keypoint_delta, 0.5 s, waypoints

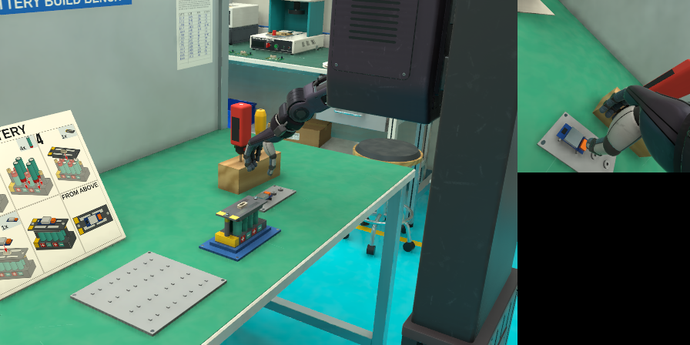R 19 516 1396, 0 100 -1, -84 0 54, 44, tips 13 11 104, 18 67 106, 3 67 105, -10 68 102, -23 70 92. Base. Camera 605, 1 35 94, 100 -3 0

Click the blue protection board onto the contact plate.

R508529486495500504503499499t500500500i500500500m500500500r500500500l500500500 B500500500
